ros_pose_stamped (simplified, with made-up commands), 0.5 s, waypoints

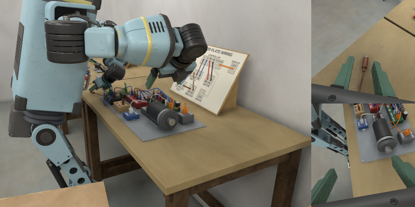R 242 -486 256, 0 70 -72, 100 0 0, 100. L 205 245 34, -40 72 -57, 87 49 1, 33. Base. Camera -190 -1262 518, 43 83 -35, 89 -46 0
right_pose: {position: {x: 0.2418, y: -0.4863, z: 0.2564}, orientation: {x: -0.655, y: -0.654, z: -0.268, w: 0.266}}
right_gripper: {position: 0.1004}
left_pose: {position: {x: 0.2048, y: 0.2451, z: 0.0339}, orientation: {x: -0.445, y: -0.767, z: -0.238, w: 0.396}}
left_gripper: {position: 0.0332}
base: {forward: 0.0000, left: 0.0000, turn_left: 0.000}

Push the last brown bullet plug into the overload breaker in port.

right_pose: {position: {x: 0.2418, y: -0.4861, z: 0.2565}, orientation: {x: -0.655, y: -0.654, z: -0.268, w: 0.266}}
left_pose: {position: {x: 0.2020, y: 0.2609, z: 0.0169}, orientation: {x: -0.481, y: -0.789, z: -0.195, w: 0.329}}
left_gripper: {position: 0.0202}
base: {forward: 0.0000, left: 0.0001, turn_left: 0.000}
